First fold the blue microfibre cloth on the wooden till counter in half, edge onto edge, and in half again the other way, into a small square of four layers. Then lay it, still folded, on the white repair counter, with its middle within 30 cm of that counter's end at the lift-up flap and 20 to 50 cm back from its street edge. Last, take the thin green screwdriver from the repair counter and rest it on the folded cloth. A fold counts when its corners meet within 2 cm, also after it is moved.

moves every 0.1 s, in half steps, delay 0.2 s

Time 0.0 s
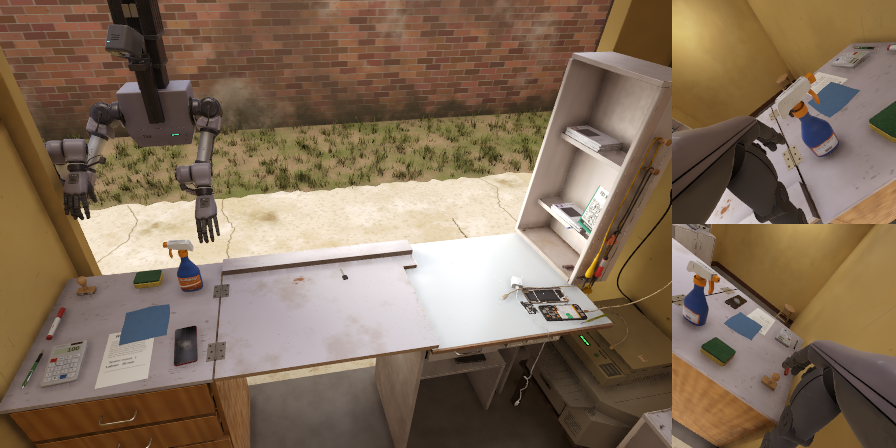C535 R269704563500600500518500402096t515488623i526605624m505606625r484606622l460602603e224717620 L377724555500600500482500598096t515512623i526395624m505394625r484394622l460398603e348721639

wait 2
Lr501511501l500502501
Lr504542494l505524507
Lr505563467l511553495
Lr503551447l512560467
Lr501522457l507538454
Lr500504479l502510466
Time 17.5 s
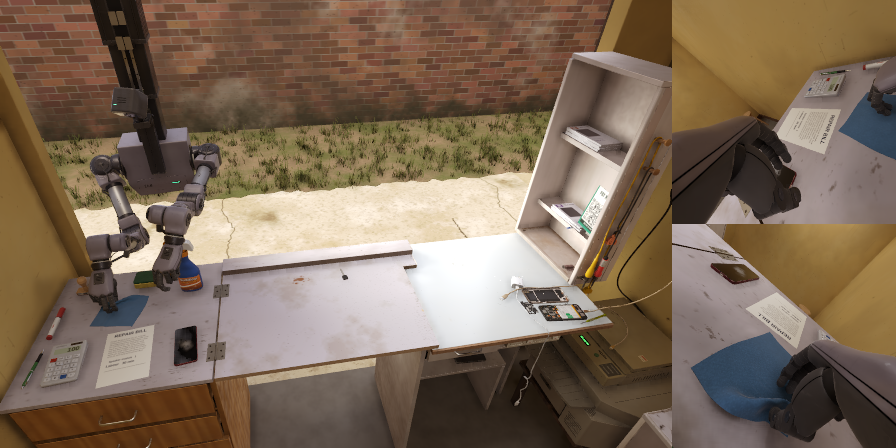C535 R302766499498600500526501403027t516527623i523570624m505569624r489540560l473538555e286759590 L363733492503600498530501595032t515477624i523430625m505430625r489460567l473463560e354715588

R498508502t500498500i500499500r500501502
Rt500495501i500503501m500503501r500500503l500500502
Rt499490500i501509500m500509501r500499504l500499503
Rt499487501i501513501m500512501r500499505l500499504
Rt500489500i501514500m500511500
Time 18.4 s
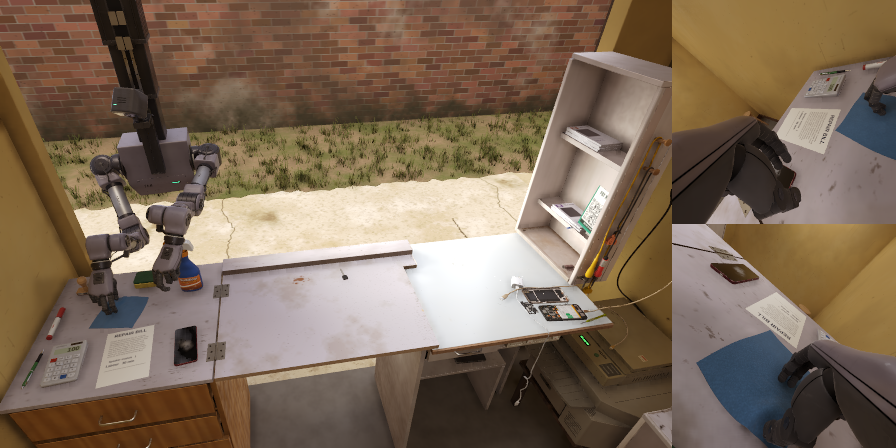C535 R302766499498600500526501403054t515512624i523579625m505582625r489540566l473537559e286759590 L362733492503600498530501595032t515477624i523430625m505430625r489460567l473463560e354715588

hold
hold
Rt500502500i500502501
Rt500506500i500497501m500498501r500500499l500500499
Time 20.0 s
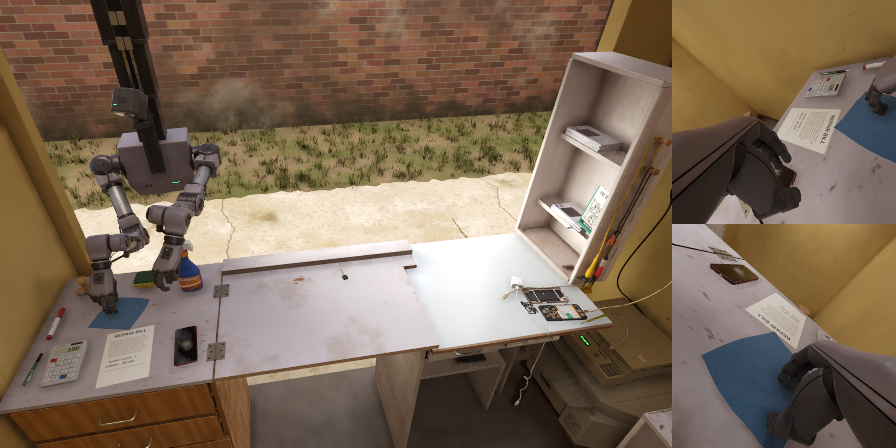C535 R302766499498600500526500403040t515522624i523578625m505576625r489541561l473539555e286759590 L363733492503600498530501595032t515477624i523430625m505430625r489460567l473463560e354715588

R513462495502494500500t500508498i499494499m500496499 L482494481500502500500
R537454479500484500500t502523494i499487498m500489497r500500499l500500499 L481492477
R560454464498476500500t503535487i498481495m500482494r500500497l500500498 L486492480500502500500
R577456457498468500500t499494502i500501501m500501502r500500503l500500503 L492498491
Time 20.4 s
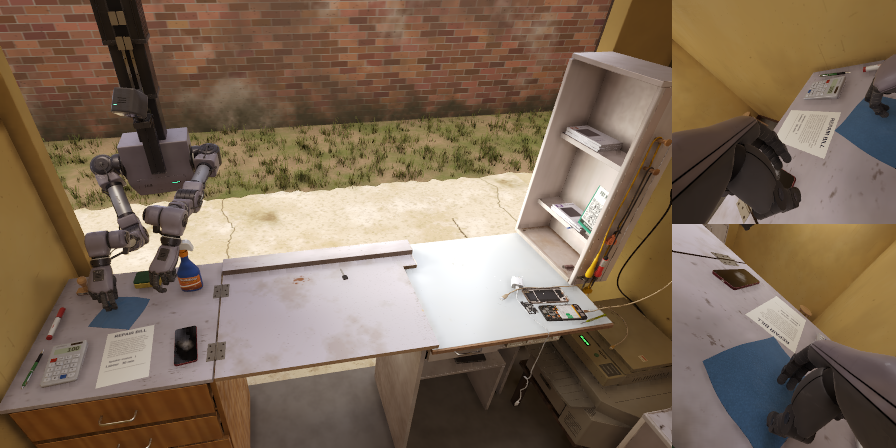C535 R305760498498600501531501405026t516530623i523570625m505571624r489540563l473538557e287754587 L359732489503600499531500595032t515477624i523430625m505430625r489460567l473463560e353708587

R587456453498464498500i501507502m500505503
R588456450498464498500t498477507l500500503
R581458456498468498500
R563468466498474498500
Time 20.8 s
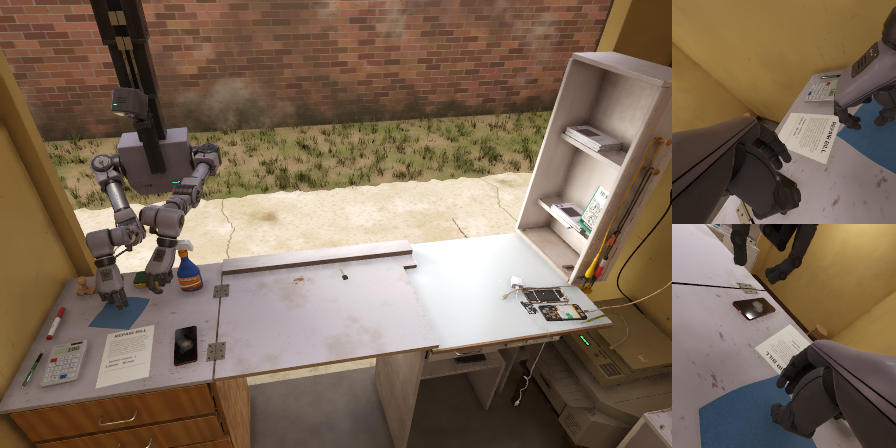C535 R320752490497600499550501413026t515528624i522569625m505570625r489540565l473538559e290743580 L358731488503600499531500595032t515477624i523430625m505430625r489460567l473463560e353705587

R541480478498482498500
R519492490
hold
hold
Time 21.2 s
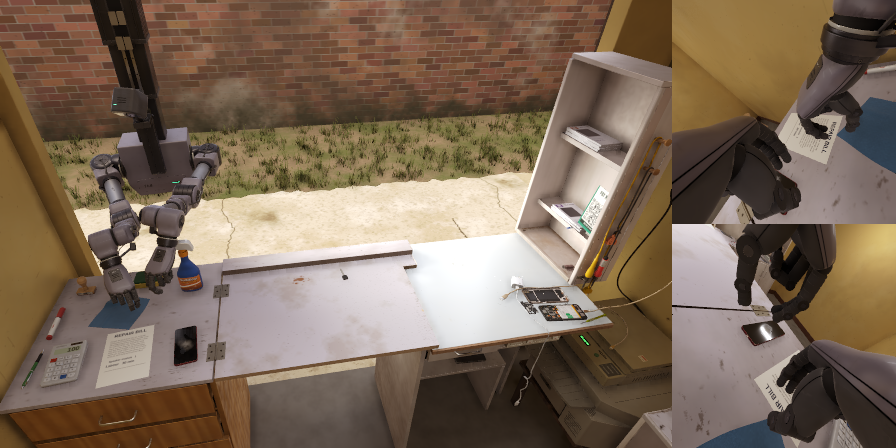C535 R331746483498600498563500423032t515523624i523570625m505570625r489540566l473538559e292727573 L358731488503600499531500595032t515477624i523430625m505430625r489460567l473463560e353705587

hold
B500501496
B501505483
B502510465
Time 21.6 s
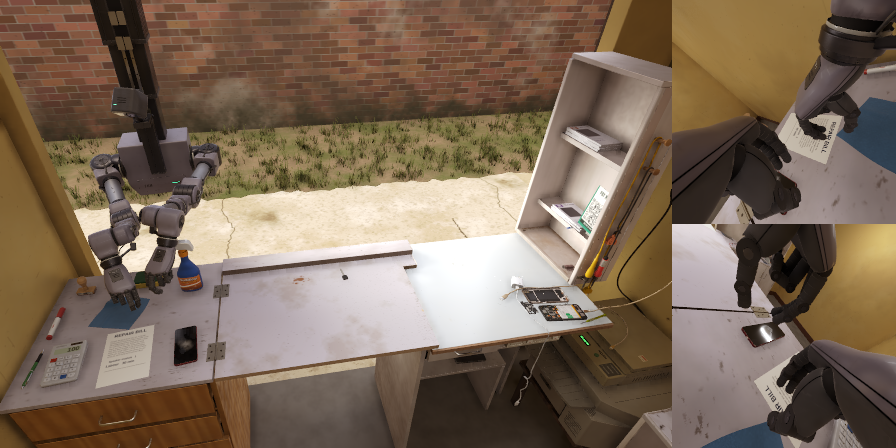C535 R332746483498600498563499423032t515523625i523570625m505570625r489540566l473538559e292727573 L358731488503600499531500595032t515477624i523430625m505430625r489460567l473463560e353705587

B504515449
R500500498 B505517439
B505518438
B504516445
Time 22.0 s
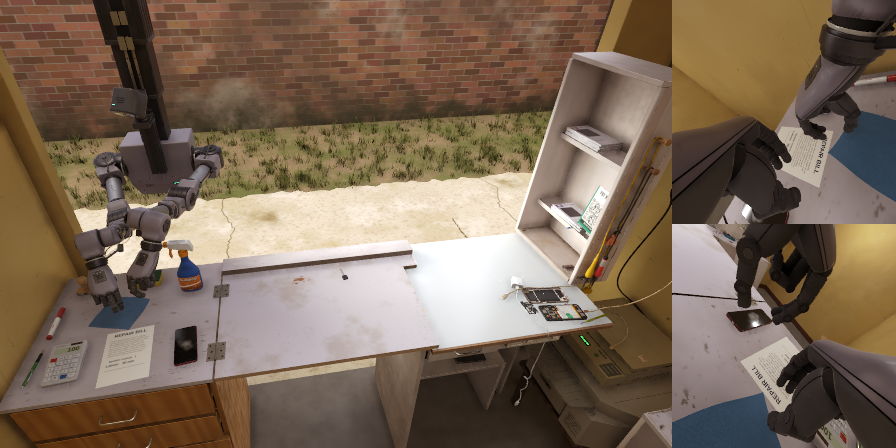C535 R316746481498600498555499416032t515523625i523570625m505570625r489540566l473538559e288727574 L343731483502600499541500591032t515477624i523430625m505430625r489460567l473463560e350705582

B503512460
B501506479
hold
hold
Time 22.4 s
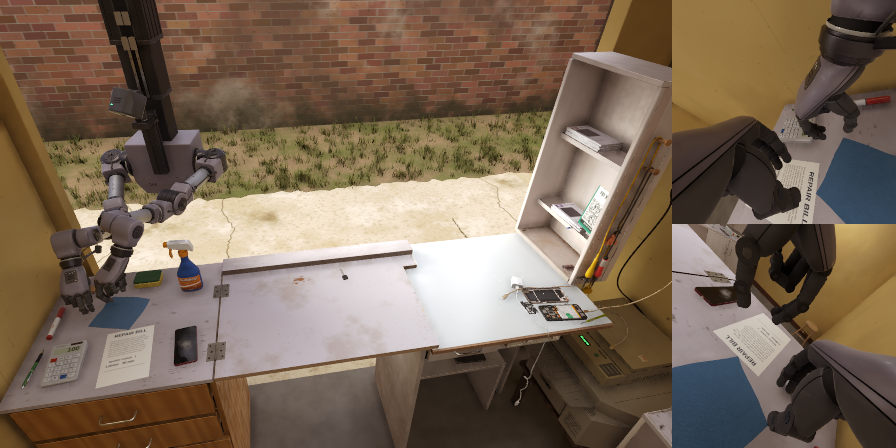C535 R295746480498600498542499409032t515523625i523570625m505570625r489540566l473538559e280727576 L323731478502600498554500584032t515477624i523430625m505430625r489460567l473463560e343705575

hold
hold
hold
hold
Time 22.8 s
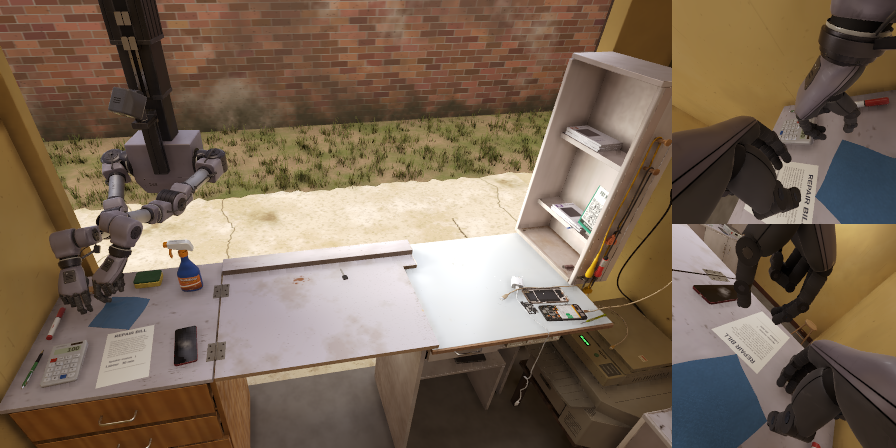C535 R295746480498600498542499409032t515523625i523570625m505570625r489540566l473538559e280727577 L322731478502600498554500584032t515477624i523430625m505430625r489460567l473463560e342705575

R499516503 L500522500
R499530503500502500500 L499544503
R497544504500504500500 L498564505500498500500
R497544504500504500500 L497568504
R497548504500504500500 L498572501
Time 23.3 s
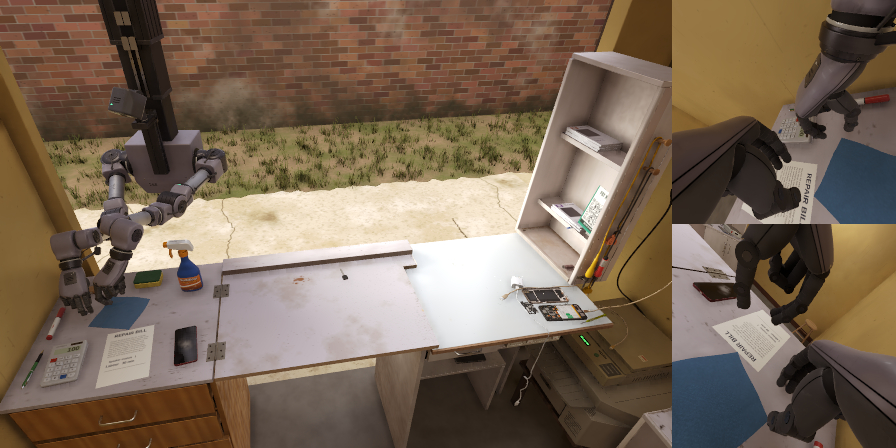C535 R295749480498600498541499409032t515523625i523570625m505570625r489540566l473538559e280729577 L322736478502600498554500584032t515477624i523430625m505430625r489460567l473463560e342708575

R497542504 L498570501
R497536504500502500500 L499570503500498500500
R499528503500502500500 L497570504
R501522502 L497556504
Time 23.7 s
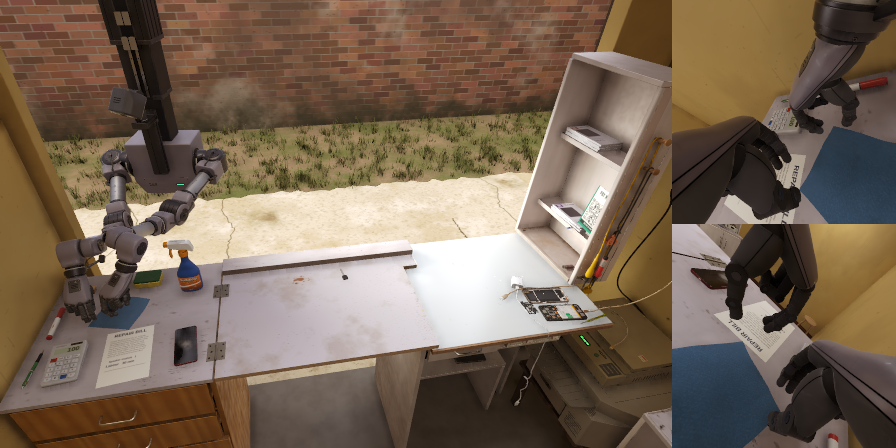C535 R294759481498600498539499408032t515523625i523570625m505570625r489540566l473538559e280734580 L322750479502600498553501585032t515477624i523430625m505430625r489460567l473463560e341718577

R500518500 L498542501
R500516500 L500530500
R500514500 L500524500
R500514500 L500520500
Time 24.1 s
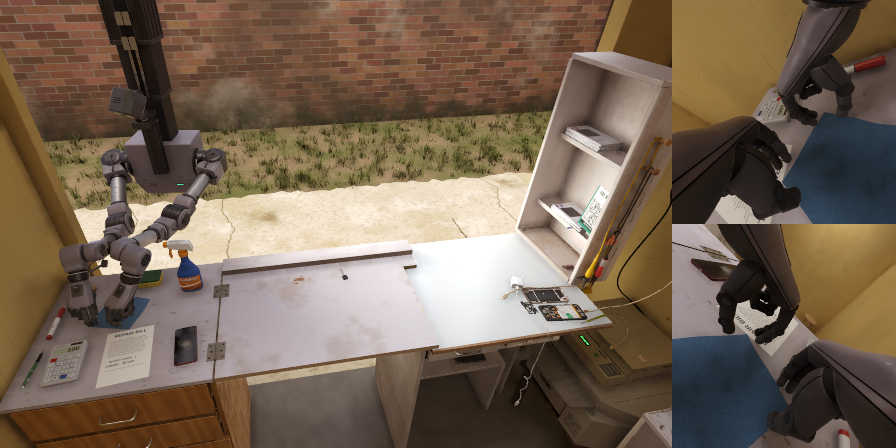C535 R294764481498600498538499408032t515523625i523570625m505570625r489540566l473538559e280737581 L322762479502600498552500585032t515477624i523430625m505430625r489460567l473463560e341725579

R500512500 L500518500
R500508500
L500506500
L501506502t500499500
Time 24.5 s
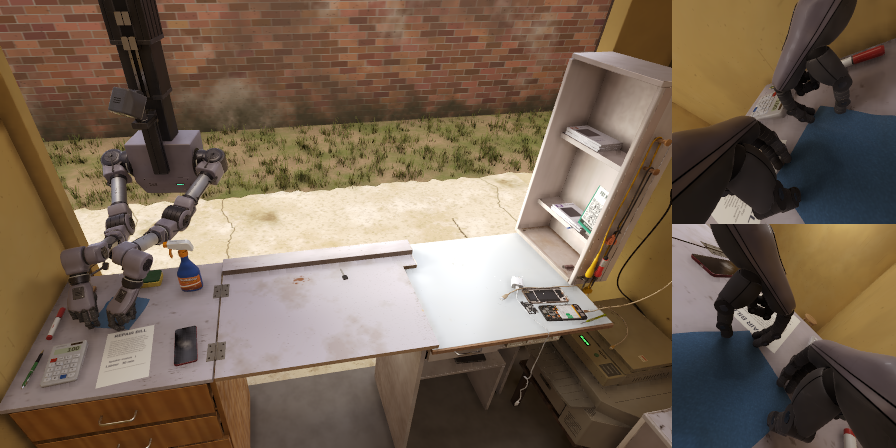C535 R294766481498600498538499408032t515523625i523570625m505570625r489540566l473538559e280738581 L322766479502600498552501585032t515477624i523430625m505430625r489460567l473463560e341726579

Rt500501500
hold
Rt500502500
Rt500503500i500499500m500499500 Lt500498500i500501500m500502500
Rt500506500i500496500m500496500 L499506503t500495500i500504500m500505500
R501506502
R503506501t500506500i500495500m500496500 L497506504t500495500i500504500m500505500
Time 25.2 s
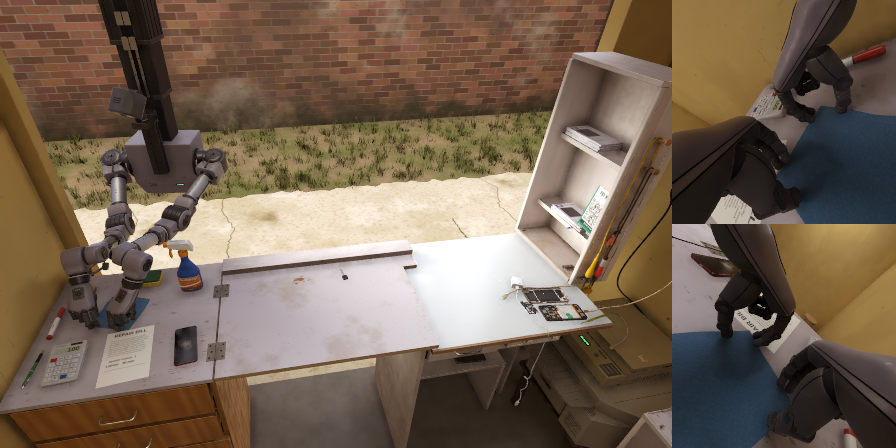C535 R294766481497600498538499408032t515523625i523570625m505570625r489540566l473538559e280738581 L322766479502600498552501585032t515478624i523430625m505430625r489460567l473463560e341726579

Rt500506500i500495500m500496500 Lt500495500i500504500m500505500
R505506502t501506500i500495500m500496500 L496506502t500495500i500504500m500505500
Rt501506499i500495500m500495500 L496506502t500495500i500504500m500505500
R505506502t501507499i500495500m500495500 Lt501494500i500504500m500505500
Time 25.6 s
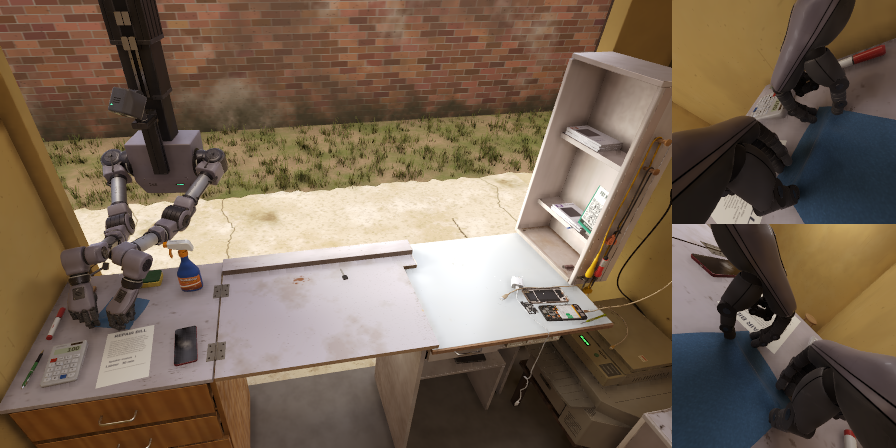C535 R295766481497600498538499408021t514528625i522564625m505564625r489540566l473538559e280737581 L321766479502600498552501585021t515473625i522435625m505437625r489460567l473463560e341726579

Ri500495500m500495500 L497508504t501494500i500504500m500505500
R503506501i500495500m500495500 Lt501493500i500505500m500505500
Rt500503500i500495500m500495500 L497508504t501492499i500505500m500505500
Rt500503500i499495500m500495500 Lt501491499i500505500m500505500
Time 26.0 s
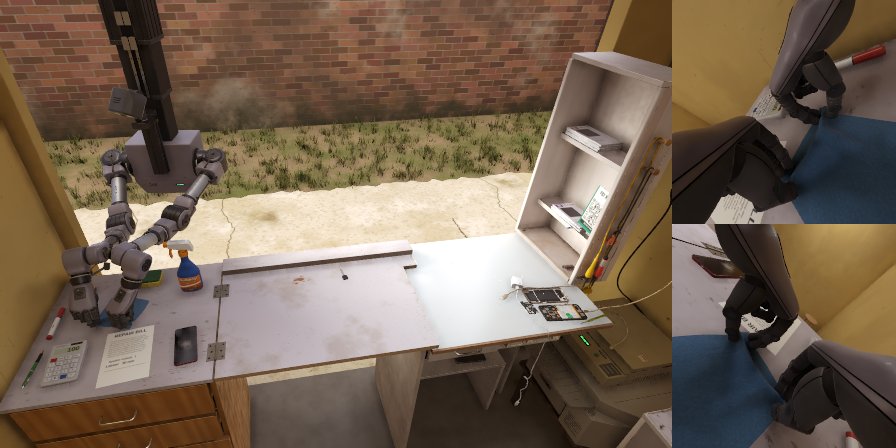C535 R296766481498600498538499408009t515534624i521559625m505559625r489540566l473538559e280737581 L321766479503600498552500585014t514470625i522440625m505443625r489460567l473463560e340726579

Rt500503500i499494500m500495500 L497508504t501492499i500505500m500506500
Rt500504500i499494499m500495500 Lt501493500i500505500m500506500
R497504504t500504500i499493498m500495500 L499504503t500495500i499505500
R498492505t500505500m500495500 L501494506t500493499i499506499
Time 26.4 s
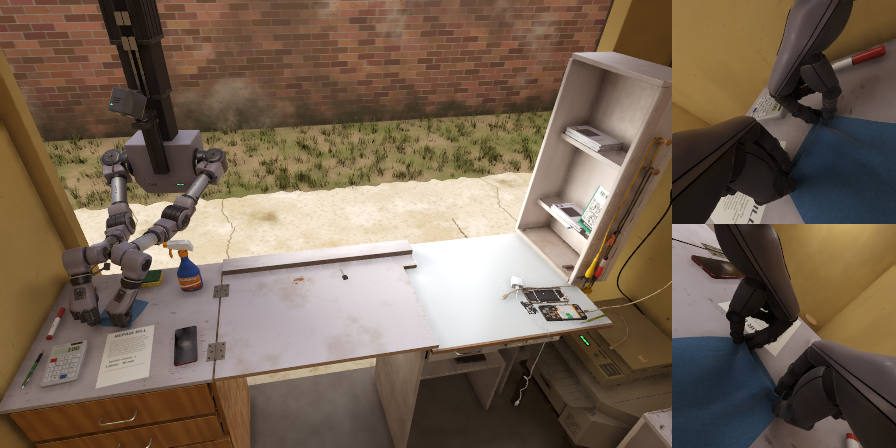C535 R296766481498600498538499408001t515537624i521553626m505553625r489540566l473538559e280737581 L321766479502600498552500585000t515463625i521446625m505449626r489460567l473463560e340726579

R499480507t501504499i500496499m500497499 L500482509t500492499
R499470507t501512496i499492497m500494496r500500498l500500498 L499470507t500493499i500503499
R500468504t502519493i499488496m500491495r500500497 L500468504t501488497i499507498m500506497r500500498l500500499
R501480502t502521492i499488495m500491495l500500497 L501480502t502482493i499511496m500509495r500500497l500500497
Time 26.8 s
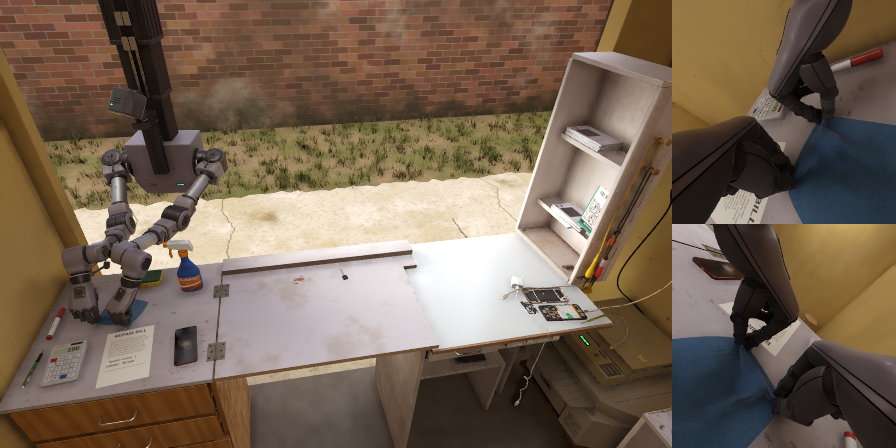C535 R296764482498600498538499408000t515537625i521551626m505550627r489540566l473538559e281737581 L321765480502600498552500585000t514461626i521449626m505451627r489460567l473463560e340726579

R501492502r500500497 L501494502t503477491i499513495m500511494r500500497
Rr500500497l500500498 Lm500510494r500500497l500500497
Rl500500498 Lr500500497l500500498
Rr500500497l500500498 Lt504479492r500500497l500500498
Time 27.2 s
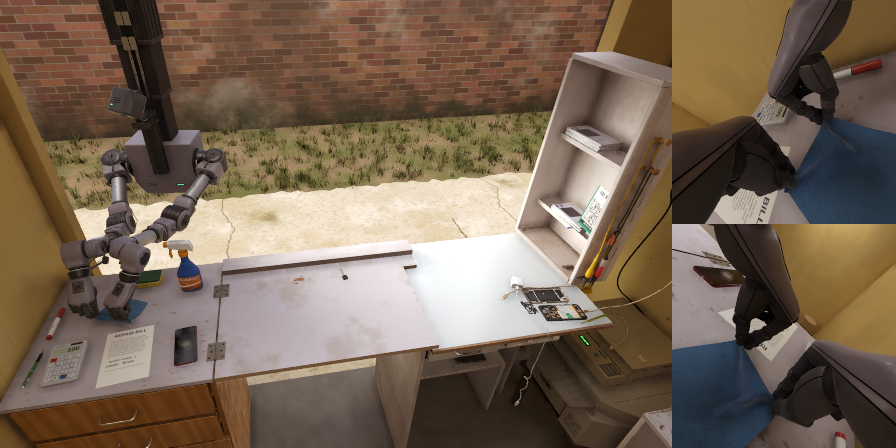C535 R296760482498600498538499408000t515537625i521549625m505547625r489540563l473538556e281736581 L321760480502600498552500585000t514460625i521449626m505453626r489460564l473462558e340726579

Rl500501498 Lr500500497l500500498
Rr500501497l500501498 L500498500r500499497l500500498
R500486500l500501498 L502486499l500499498
R500468500r500501498l500501498 L501468497r500499497l500499498
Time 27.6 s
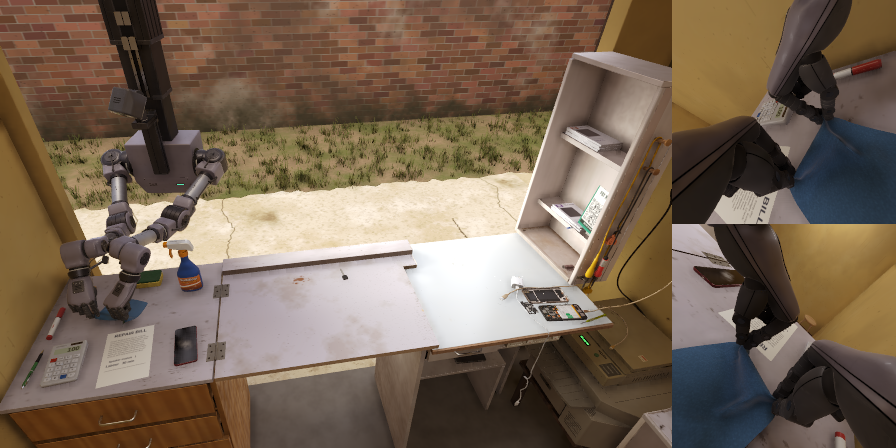C535 R296760482498600498538499408000t515537625i521549625m505547625r489540559l473538554e281736581 L321760481502600498552500585000t513459625i521450626m505454625r489460560l473462555e340726579

R499450498r500501499 L499450494r500499498l500499498
R499442498r500501499l500501499 L498440492l500499498
R500436500r500501499 L499436494r500499499
R500438500r500501499 L501438497r500499499l500499499
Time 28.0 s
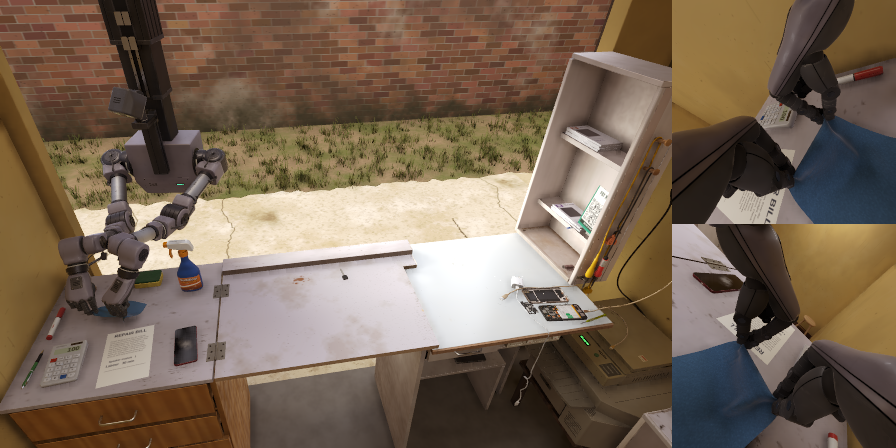C535 R296754482498600498538499408000t515537625i521549625m505547625r488542557l472539552e281734580 L321755480502600498552500585000t513459625i521450626m505454625r488458557l473461553e340723578

R500446500 L500446500l500499499
R500454500 L500452500
R500472500 L500472500
hold
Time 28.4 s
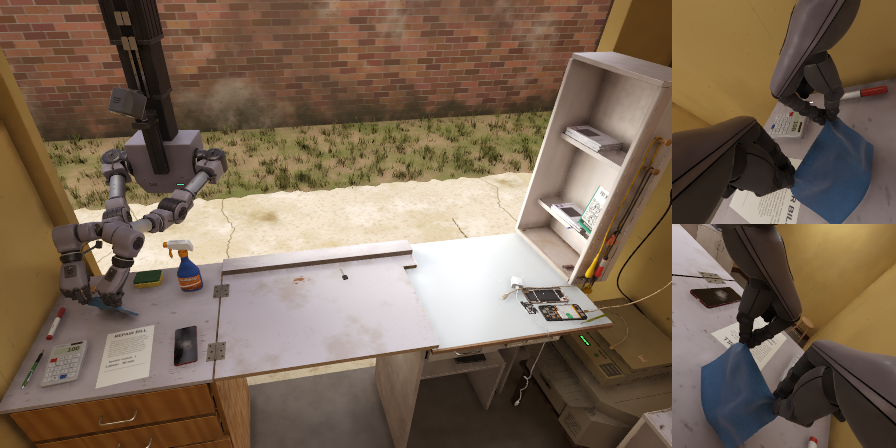C535 R296742482498600498538499408000t515537625i521549625m505547625r488543556l472540551e281727577 L321742479502600498552501585000t513459625i521450626m505454625r488457556l472460551e340715577

hold
hold
hold
hold
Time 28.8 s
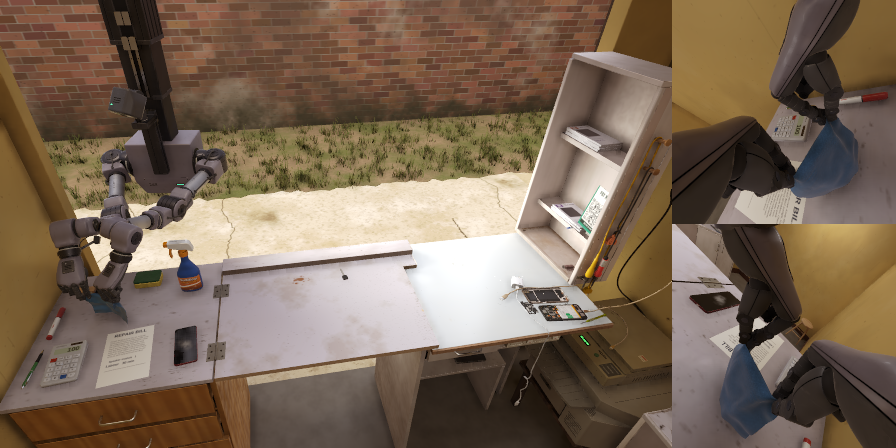C535 R296738482498600498538499408000t515537625i521549625m505547625r488543556l472540551e281725577 L321738479502600498552500585000t513459625i521450626m505454625r488457556l472460550e340712576

hold
hold
hold
hold
